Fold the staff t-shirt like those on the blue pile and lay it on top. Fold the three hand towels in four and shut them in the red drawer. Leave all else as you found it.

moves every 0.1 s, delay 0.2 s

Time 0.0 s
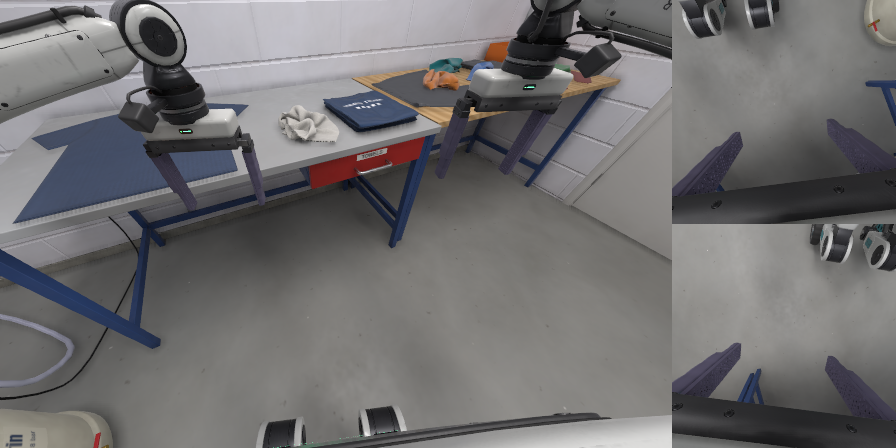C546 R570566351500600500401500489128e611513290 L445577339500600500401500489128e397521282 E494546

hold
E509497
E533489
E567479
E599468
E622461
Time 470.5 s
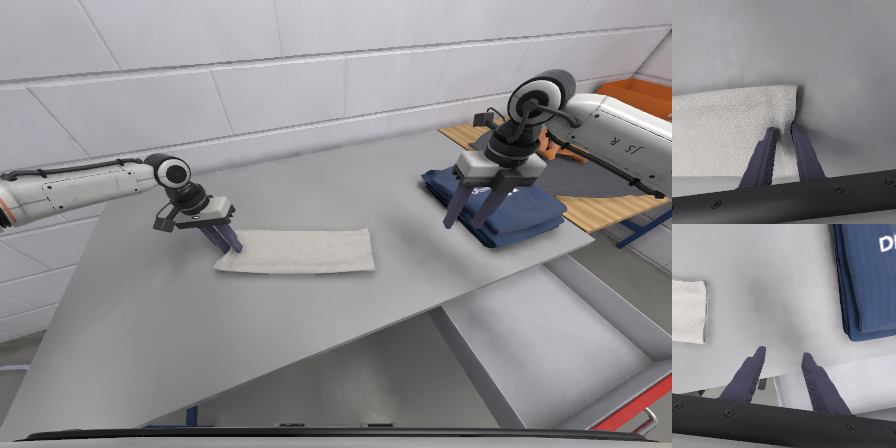C548 R573597339500600500600500502055e619542281 L429631344515599500401515498024e385541281 E500548

L504503499499500495492
L504503499499500496500
L504503499500500497493
L504503499
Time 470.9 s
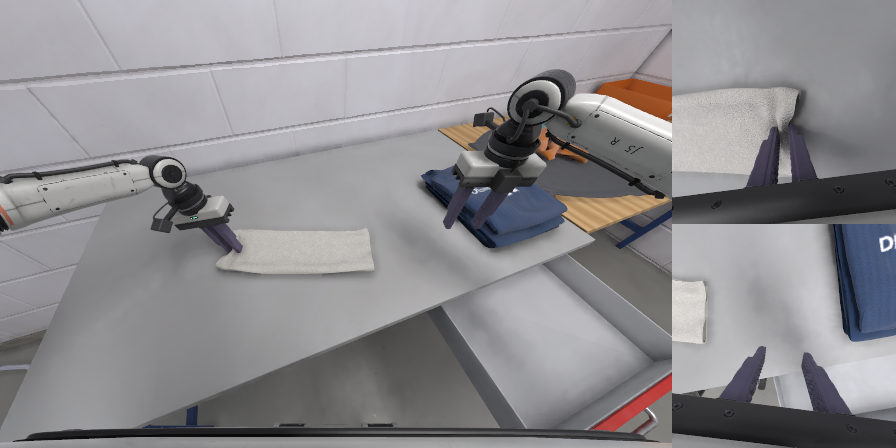C548 R573597339500600500600500502055e619542281 L430631344522597500403522498014e384542280 E500548

L504503498500500500494
L503504499499500500494
L501504499499500500495
hold
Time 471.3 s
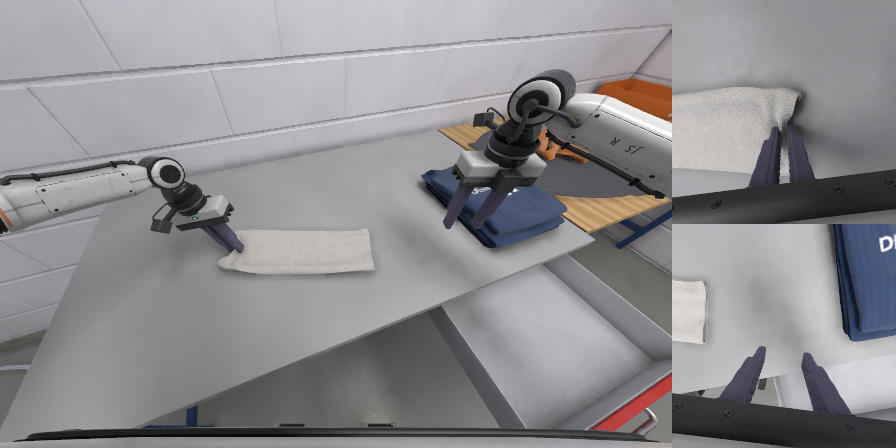C548 R573597339500600500600500502055e619542281 L432630344524597501403524498010e384542279 E500548

L500504499500500501500
hold
hold
hold
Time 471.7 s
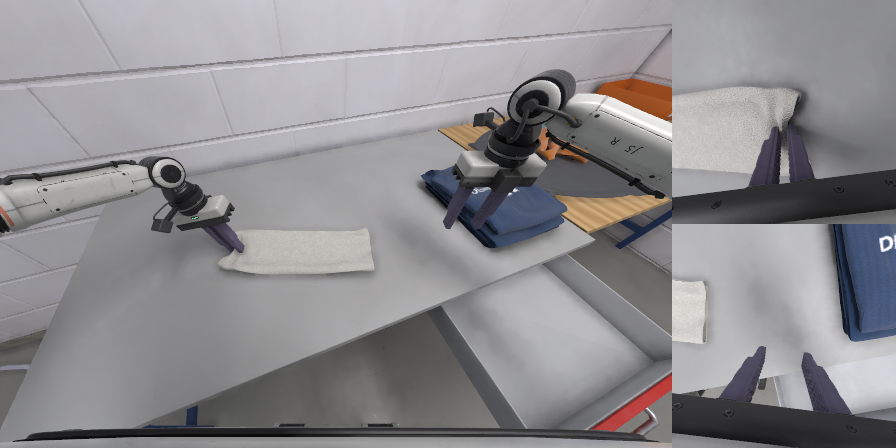C548 R573597339500600500600500502055e619542281 L432631344524597500403524498011e384543280 E500548

R500500500500502500500 L503499499
R501500500500505500500 L505493499
R501500499500507501500 L508487499500500501500
R501500498500509501500 L511481499500500501500
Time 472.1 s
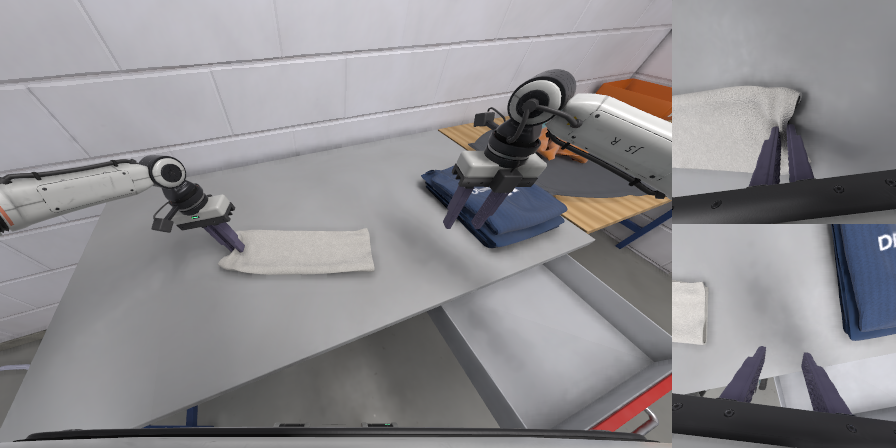C548 R573597339500600500600500499055e619542281 L432630344524597500403524498010e384542279 E500548

R501500498500510501500 L514477500500500501500
R502500498500511502500 L517475500500501502500
R502500498500512502500 L518475500
R501500498500512501500 L519477500499500501500
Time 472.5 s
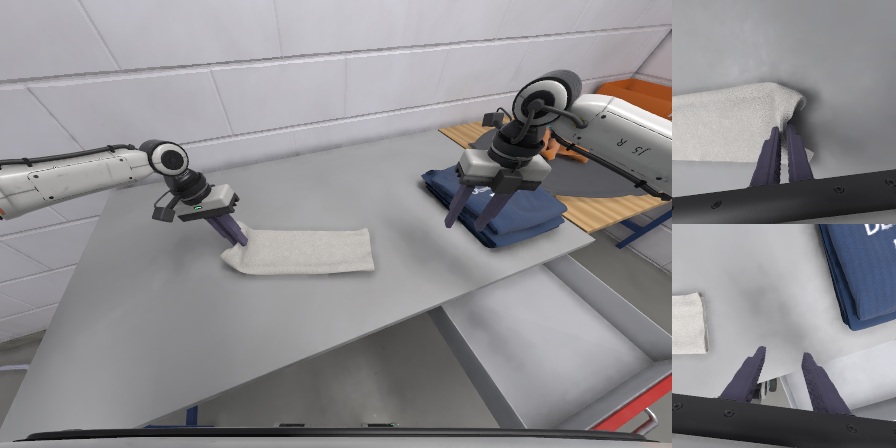C548 R573597338499600501599502485055e620542280 L438621344522597501403522498009e385539280 E500548

R500500498500511501500 L520479500499500502500
R501501498500510501500 L521479500500500503500e513486512
R502501498500509501500 L522479500500500503500
R501500499501508501500 L523480499500500504500
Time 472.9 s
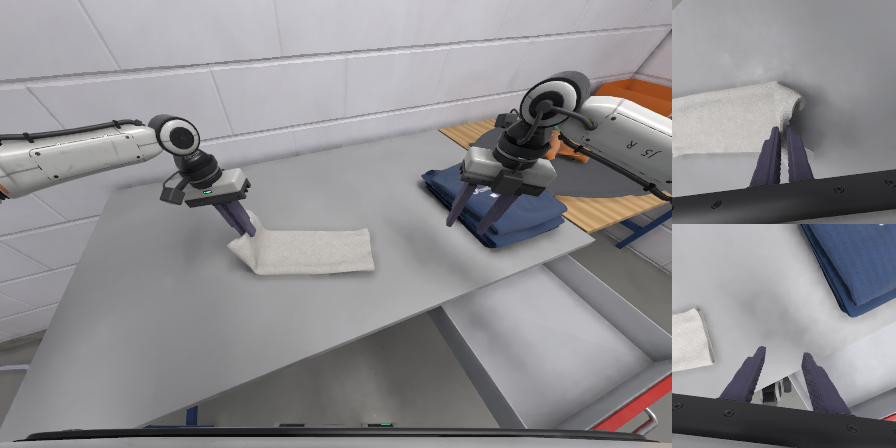C548 R574597337496600501594504466055e622543278 L448610344519598500402519499009e390534285 E500548

R500500499501507501500 L525481500500500504500
R501500499500508501500 L526480500500500504500
R501500499500508501500 L527483500500500503500
R501500499500508501500 L527486500500500503500
